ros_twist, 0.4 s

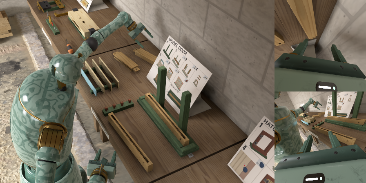R 387 -295 185, 17 97 -16, 98 -18 -1, 54. L 594 676 131, 69 -25 -68, 70 43 56, 78. Base. Camera 498 -1216 1323, 1 76 -65, 100 -2 0

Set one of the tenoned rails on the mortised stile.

right_twist: {linear: {x: 0.000, y: 0.000, z: 0.000}, angular: {x: 0.00, y: 0.00, z: 0.00}}
right_gripper: {position: 0.054}
left_twist: {linear: {x: -0.032, y: 0.000, z: -0.109}, angular: {x: -0.90, y: 0.38, z: 0.62}}
left_gripper: {position: 0.078}
cmd_vel: {linear: {x: 0.000, y: 0.000}, angular: {z: 0.000}}
